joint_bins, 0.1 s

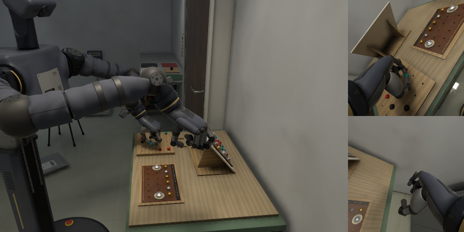R joints 92 37 -82 75 -114 70 -140, 701 -220 254, 0 0 -100, 100 0 0, 28, tips 16 17 107, 16 77 108, 6 43 74, -10 40 66, -21 39 59. L joints 59 49 -84 123 29 -73 72, 473 139 47, 0 0 -100, -99 15 0, 2, tips 18 -34 106, 19 -58 108, 6 -44 64, -10 -41 57, -21 -41 52. Torso joints 736. Base. Camera 782 -857 625, -19 90 -39, 98 21 1

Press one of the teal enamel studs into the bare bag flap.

128 128 128 128 128 128 128 75 128 128 128 128 128 128 128 128 128 128 128 128 128 128 128 131 114 127 119 128 123 130 0 128 128 128 128 128 128 128 127 128 128 128 128 128 128 128 128 128 128 128
